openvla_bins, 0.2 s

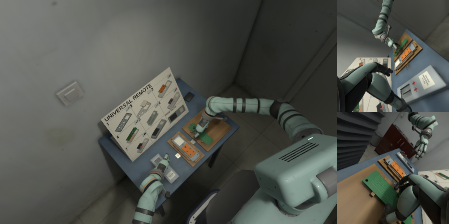R 172 117 1214, 3 50 86, -73 60 -32, 26, tips 13 13 91, 13 66 91, 5 36 62. L -27 256 1062, -10 24 97, -46 85 -26, 81, tips 13 10 103, 18 -89 104, 3 -89 105. Base. Camera 1126, -3 -50 -86

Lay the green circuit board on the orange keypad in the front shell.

128 128 128 128 128 128 33 128 128 128 128 128 127 128 128 126 128 128 128 128 128 128 255 128 128 128 128 128 128 128 128 128 128 128 128
